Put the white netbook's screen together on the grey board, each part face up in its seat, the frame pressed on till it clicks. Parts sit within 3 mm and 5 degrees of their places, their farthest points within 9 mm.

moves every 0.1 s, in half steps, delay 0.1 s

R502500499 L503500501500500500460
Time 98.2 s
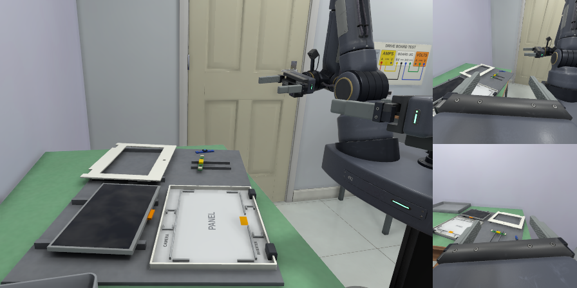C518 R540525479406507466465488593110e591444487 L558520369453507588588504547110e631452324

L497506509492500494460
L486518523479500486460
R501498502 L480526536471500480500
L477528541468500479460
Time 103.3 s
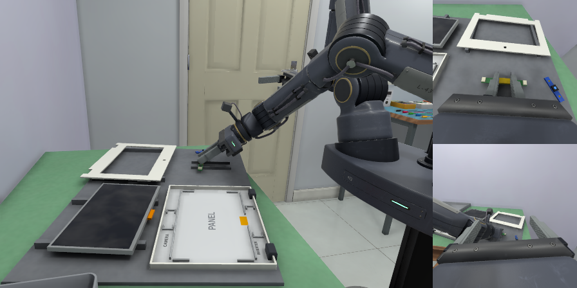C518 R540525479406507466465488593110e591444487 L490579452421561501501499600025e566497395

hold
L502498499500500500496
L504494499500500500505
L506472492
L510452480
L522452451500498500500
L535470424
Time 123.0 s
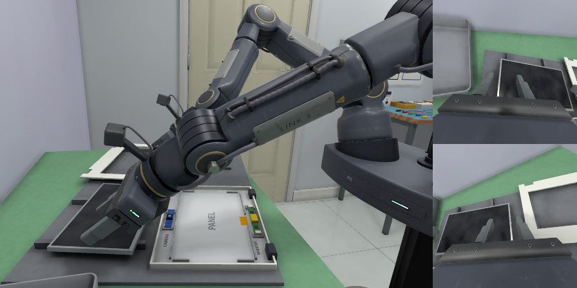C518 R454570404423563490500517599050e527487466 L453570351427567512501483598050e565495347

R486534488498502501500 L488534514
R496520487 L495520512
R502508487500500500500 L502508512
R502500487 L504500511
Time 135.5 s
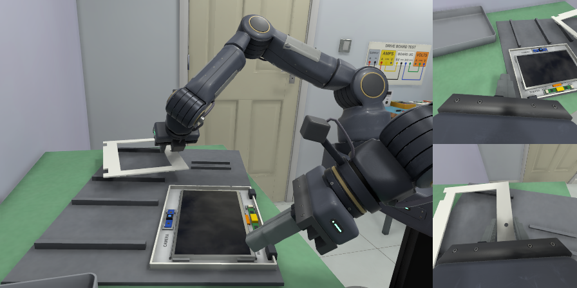C518 R469571451468566568591501542036e526489466 L513562333427567515520500598000e611468311

R510496493500462500500
R508496491500460500500
R505496490500462500500
R505496488500460500500
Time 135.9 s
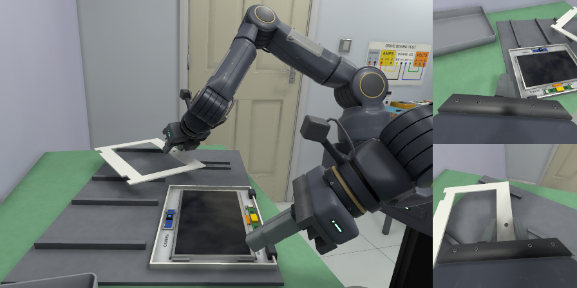C518 R470570449450566556575500566036e529483471 L513562333427567515520500598000e611468311

R505496488498460501500
R504496486498460501500
R501496483498460501500
R500496481500460500500
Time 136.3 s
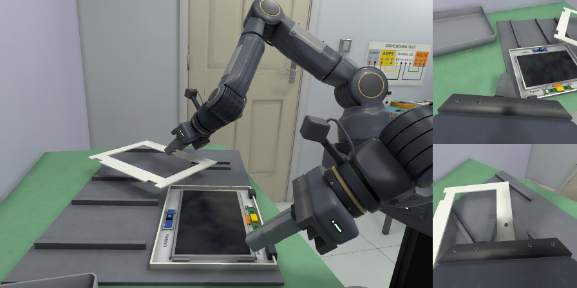C518 R471570446437567539553501585036e533478477 L513562333427567515520500598000e611468311

R500496479500460500500e513492527
R499496477500460500500
R498496475500460500500
R498494473499460503500
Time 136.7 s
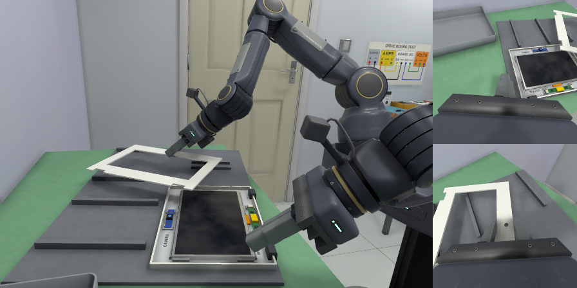C518 R470570442428567520526500596036e536476482 L513562333427567515520500598000e611468311

R499496471498460501500
R499498469498460501500
R498496467500460500500
R497496465500460500500
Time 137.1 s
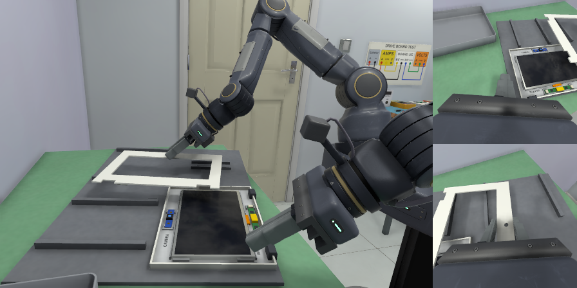C518 R469569435425567498497500600036e539475486 L513562333427567515520500598000e611468311

R499498463498462501500
R500498460498460501500
R499498458500460500500
R501498456500460500500
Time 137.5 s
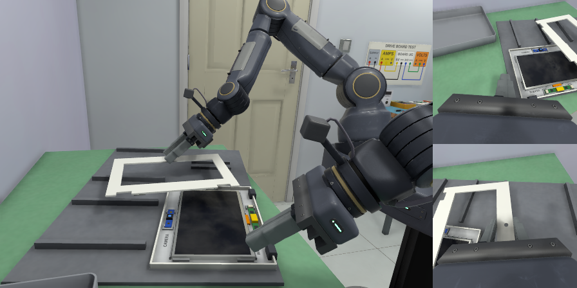C518 R469569427429567477469500595036e539475489 L513562333427567515520500598000e611468311

R502498455498462501500
R504498455498460501500
R504498453498460501500
R505498450500460500500
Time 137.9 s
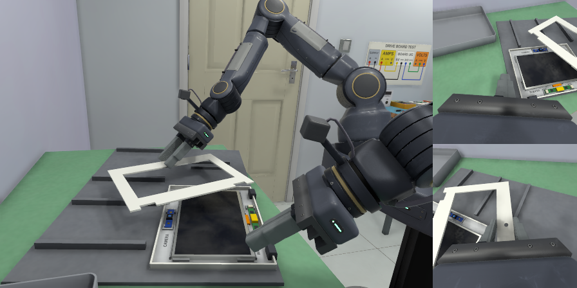C518 R469569418439567457443500582036e538477489 L513562333427567515520500598000e611468311

R506498448500460500500
R510498446500460500500
R510500446498460501500
R511498444498460501500
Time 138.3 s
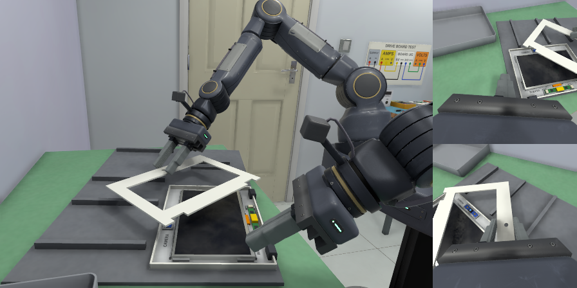C518 R470570407454567442422500562036e535479485 L513562333427567515520500598000e611468311

R513498443500460500500
R517496442500460500500
R520498443500460500500
R520498443500460500500
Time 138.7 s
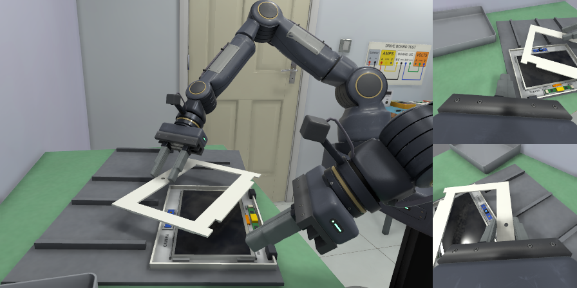C518 R473570395473567431407500537036e531482478 L513562333427567515520500598000e611468311

R522500443500462500500
R524500442498462501500
R524502444498464501500
R521506453500468500500
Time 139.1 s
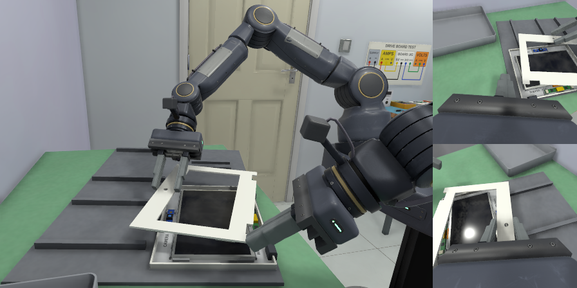C518 R477570383494567426400500509036e527487470 L513562333427567515520500598000e611468311

R517516467500478500500
R508526485
R503520497500498500500
hold
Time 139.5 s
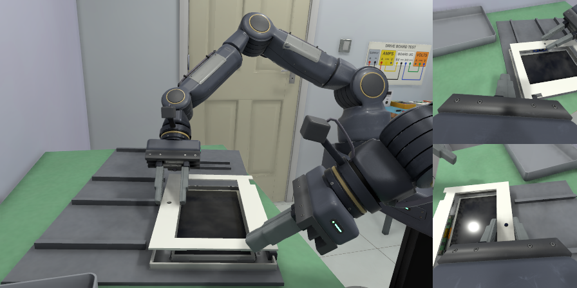C518 R480574377503567426400500496036e524492466 L513562333427567515520500598000e611468311

hold
hold
R503508501
R502516499
R502516499
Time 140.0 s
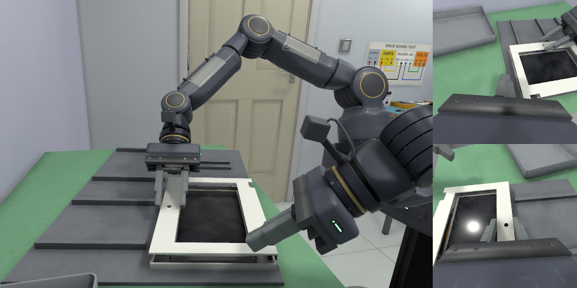C518 R480576377503567426400500496036e524493466 L513562333427567515520500598000e611468311

R503510501
R503506501
R503506501498500501510
hold
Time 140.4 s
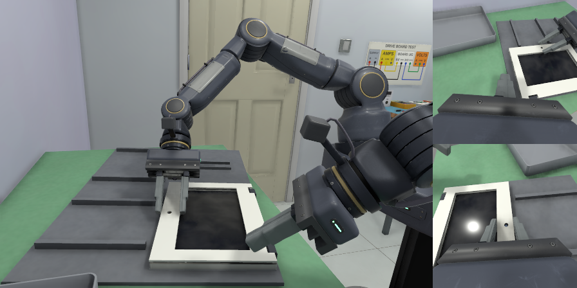C518 R480578376503567426400500496036e523494466 L513562333427567515520500598000e611468311

hold
hold
hold
hold
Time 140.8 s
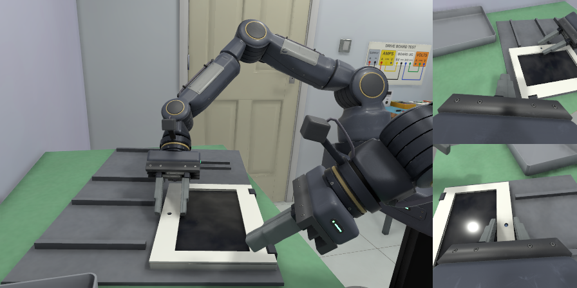C518 R480579377503566425400500496046e523495466 L513562333427567515520500598000e611468311

hold
hold
R506478506e505488509
R514462519e513472521
R531466551e522462548
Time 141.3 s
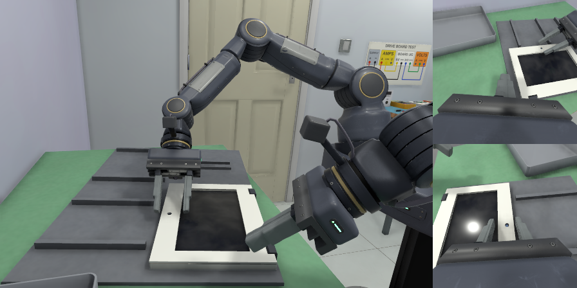C518 R481575378503566425400500496046e525492468 L513562333427567515520500598000e611468311

R547486582e527466571 L497502505
R556496598e533470584 L474522531
R559500601e537474583 L449544558
R556500596e539476576 L440552568
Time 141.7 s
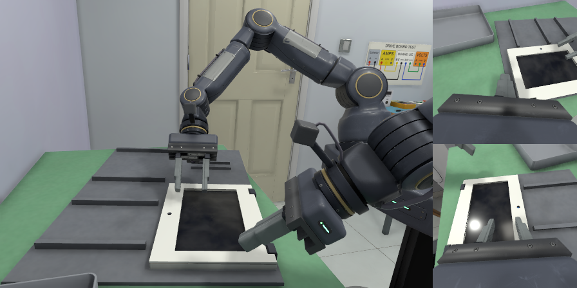C518 R491573396503566425400500496046e531485484 L508567339427567515520500598000e603471314

R554504590e539482569 L443552564
R537512557e520498544 L465544541
R519524526e500514519 L486536517
R504522501e490518501 L498522501
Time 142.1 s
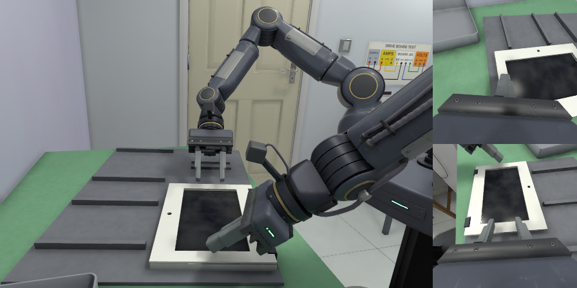C518 R499576409503566425400500496046e536483495 L500576348427567515520500598000e589477320

R501516496e491516497 L502516499
R501510497 L500510500
R502514499 L500512500
L503514501501500497500
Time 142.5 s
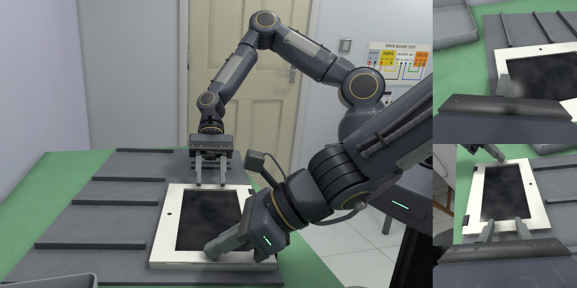C518 R499578408503566425400500496046e535486495 L499578348426566514520501598000e588479319

hold
R502512499
hold
R503508501 L504506499
R501486504 L508480499
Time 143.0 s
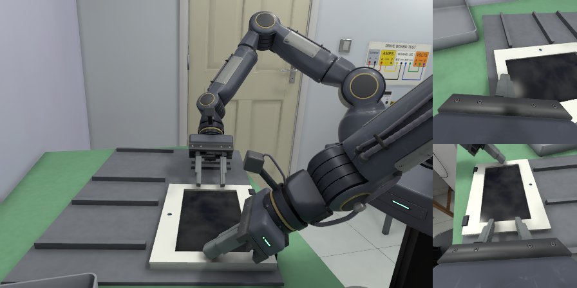C518 R499578408503565424400500496046e535486495 L499578348426566515520500598000e588480319

R502458508504502501540 L516446497501496497540
R511434515503508501540 L533416492500486500540e541418544
R519426527500516500540 L552408485499478503540e554404558
R522428541498526501540 L564410484499472503540e563406566
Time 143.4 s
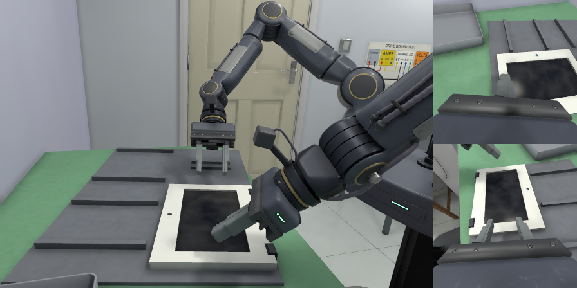C518 R501567412499567425400500501064e543476496 L505564347425566509512500599000e597465326

R524428549496530501540 L571410479501468504540e576410574
R529430552496532501531 L574410476501466504540e584418580
R529430552498532501500 L570416477501466502540e586430580
R528428550498532501500 L544446486501478502540e554460550
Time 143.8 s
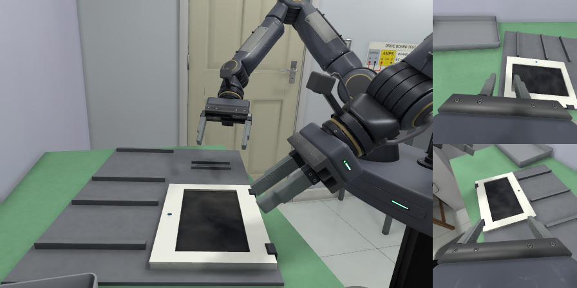C518 R506553422481565426403499524110e562462501 L519546342424564491488500599054e614448342

R525434546497530499500 L517480495500492500540
R515458529497520499500 L503500497500498500540
L500500500500500500528
L502500499
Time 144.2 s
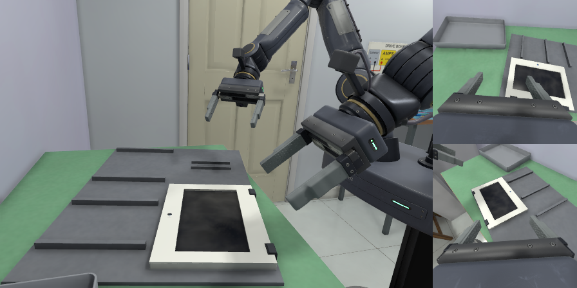C518 R509544429471564429408500538110e576453498 L521544342424564489484499599110e616446344

hold
hold
hold
hold
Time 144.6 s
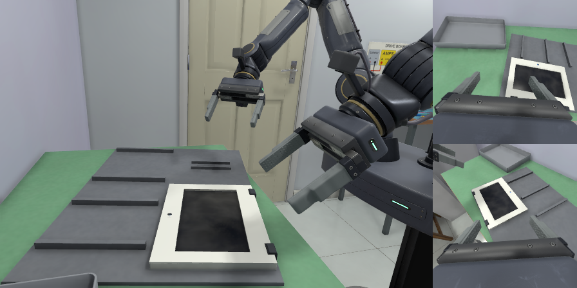C518 R509544429471564429408500538110e576453498 L521544342424564489485499599110e617446344

hold
hold
hold
hold
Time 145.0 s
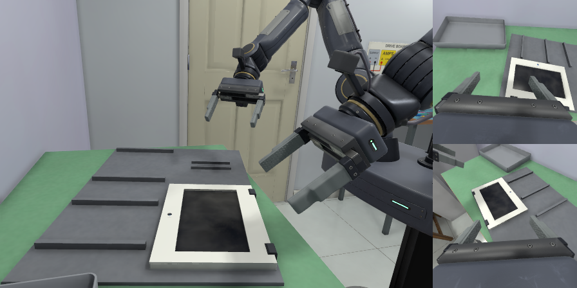C518 R509544429471564429407500538110e576453498 L521544342424564489485499599110e617446344

done
